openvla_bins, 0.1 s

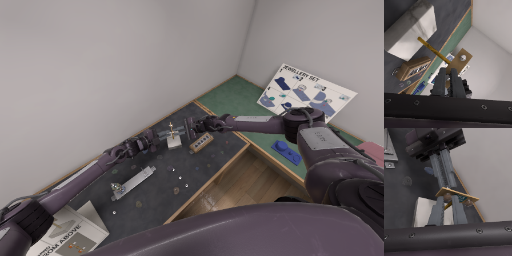R -89 22 777, -89 20 41, -21 -98 4, 13. L -132 30 771, 72 -31 62, -14 -94 -31, 8. Base. Head -15 52. Camera 1602, 0 -61 -79

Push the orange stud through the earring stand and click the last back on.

127 128 128 128 128 128 0 130 128 128 128 128 128 0 128 128 128 128 128
